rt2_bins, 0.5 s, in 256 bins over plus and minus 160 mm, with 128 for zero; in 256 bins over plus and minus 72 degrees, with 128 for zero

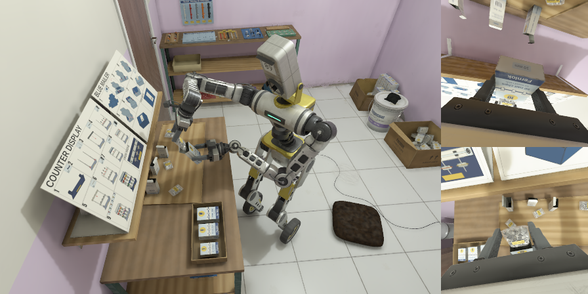R 512 -264 349, 41 -29 -87, -57 -82 0, 56. L 453 -223 213, 82 -57 1, 57 82 -1, 67. Base. Camera 965 527 1104, -49 -53 -69, -70 71 -4

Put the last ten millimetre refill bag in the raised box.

0 113 139 95 128 128 128 131 128 128 128 128 128 128 106 128 128 128
